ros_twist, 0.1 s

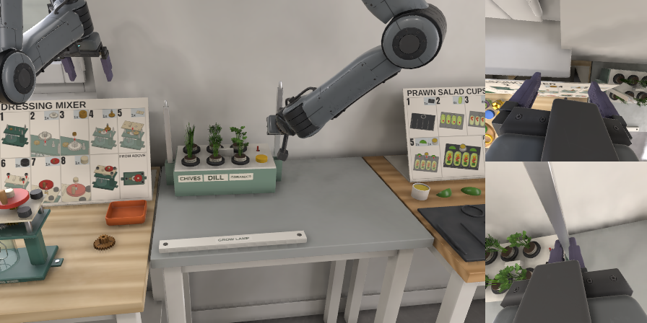R 341 -271 176, 86 8 -50, 9 -100 0, 15. L 356 270 332, 34 0 -94, 0 -100 0, 94. Base. Camera -758 -154 617, 89 -1 -45, 0 -100 1

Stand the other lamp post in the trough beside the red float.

right_twist: {linear: {x: -0.007, y: -0.008, z: -0.066}, angular: {x: -0.04, y: -0.01, z: 0.00}}
right_gripper: {position: 0.000}
left_twist: {linear: {x: 0.000, y: 0.000, z: 0.000}, angular: {x: 0.00, y: 0.00, z: 0.00}}
left_gripper: {position: 0.094}
cmd_vel: {linear: {x: 0.000, y: 0.000}, angular: {z: 0.00}}
